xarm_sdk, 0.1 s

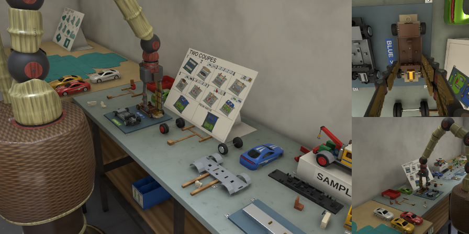R 507 1 53, 0 -1 -100, 100 0 0, 52. Base. Camera -157 -1096 647, 52 72 -46, 81 -58 1
arm.set_servo_cartesian([506.7, 1.3, 53.0, -179.9, 0.3, 90.2])
arm.set_gripper_position(338)
base.move(0.0, 0.0, 0.0)

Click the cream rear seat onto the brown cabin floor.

arm.set_servo_cartesian([506.9, 2.5, 80.4, -179.8, 0.4, 92.7])
base.move(0.1, 0.0, 0.0)
